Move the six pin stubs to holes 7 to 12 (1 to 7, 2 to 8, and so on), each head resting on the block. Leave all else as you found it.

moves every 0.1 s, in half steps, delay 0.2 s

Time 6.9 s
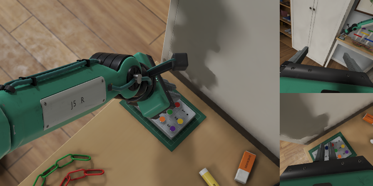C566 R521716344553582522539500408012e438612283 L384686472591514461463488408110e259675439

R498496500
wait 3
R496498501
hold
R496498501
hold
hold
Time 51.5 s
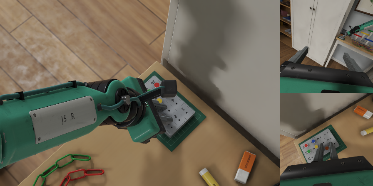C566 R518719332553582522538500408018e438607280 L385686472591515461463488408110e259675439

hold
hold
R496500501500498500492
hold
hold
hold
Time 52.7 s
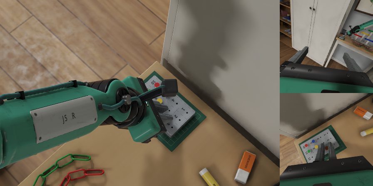C566 R518718332553582523539500408012e439605280 L385686472591515461463488408110e259675439

hold
hold
R489492508
R479488518
R463490532
R453494544
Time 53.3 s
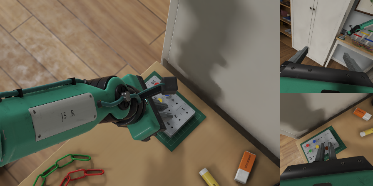C566 R516716334553582523539500408012e439604279 L385686472591515461463488408110e259675439

R462500539
R476504524
R487502510
R494498503
hold
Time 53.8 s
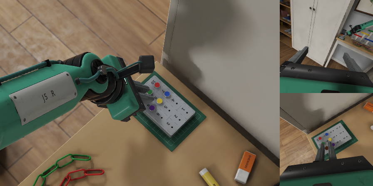C566 R508716342553582522539500408012e436607278 L384686472591515461463488408110e259675439

hold
R498500498
R498504498e494512499
R496504501
R496502501
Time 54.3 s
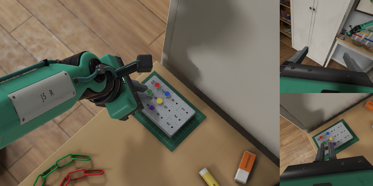C566 R508717342553582523539500408012e436608278 L385686472591514461463488408110e259675439

hold
R498502498
hold
R496502501
hold
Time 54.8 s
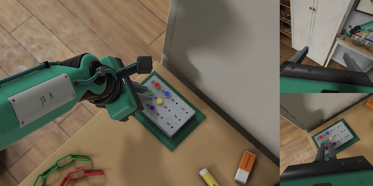C566 R508718342553582523539500408012e435609278 L385686472591515461463488408110e259675439

hold
hold
R498500500
R498504500
R498504498
R498502498500500500506
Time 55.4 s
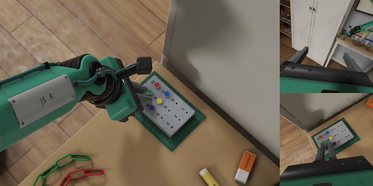C566 R508719342553582522539500408012e435610279 L385686472591515461463488408110e259675439

hold
R498500498
hold
hold
R498494498
R498484498500502500512
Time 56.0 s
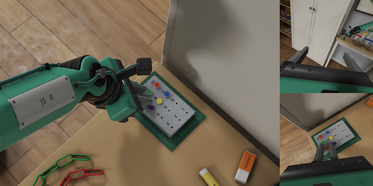C566 R508720342553582523539500408018e435610279 L384686472591515461463488408110e259675439

R493470497
R485458494500500500540
R478448491500500500540
R476440490500500500540
R474438490500500500540
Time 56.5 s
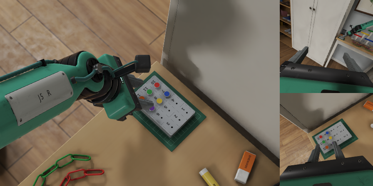C566 R505711341553582522538500408069e437600276 L385686472591514461463488408110e259675439

R474440492
R477454494
R481468497500498500500
R489482498
hold
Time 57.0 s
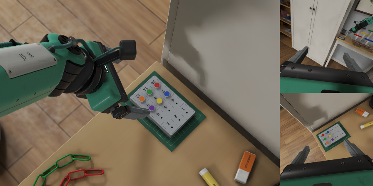C566 R500699339553582522539500408109e447575283 L385686472591514461463488408110e259675439

hold
hold
hold
hold
hold
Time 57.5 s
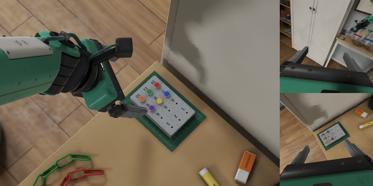C566 R499698339553582522539500408109e447573283 L385686472591515461463488408110e259675439

hold
R498496498
hold
hold
hold
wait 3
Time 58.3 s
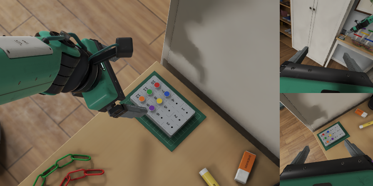C566 R500697339553582522539500408109e447573283 L385686472591515461463488408110e259675439

hold
hold
hold
hold
hold
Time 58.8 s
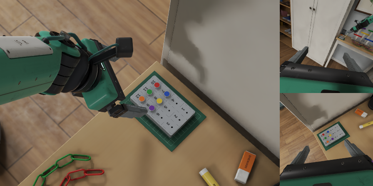C566 R500697339553582522539500408109e447573283 L385686472591515461463488408110e259675439

done
